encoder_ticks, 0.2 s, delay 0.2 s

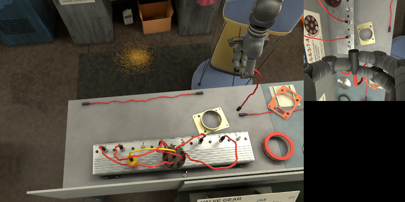R joints 140 29 -111 119 -70 27 -21, 668 -56 530, 22 5 -97, -92 -34 -22, 9, tips 0 -17 157, 15 14 159, -15 15 159. Torso joints 766. Base. Camera 1238 -183 1350, -38 -17 -91, -34 94 -3
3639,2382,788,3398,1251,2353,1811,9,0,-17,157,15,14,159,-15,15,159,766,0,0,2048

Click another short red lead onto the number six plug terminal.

3666,2491,746,3440,1225,2332,1748,0,0,4,144,15,-4,149,-15,-4,149,766,0,0,2048
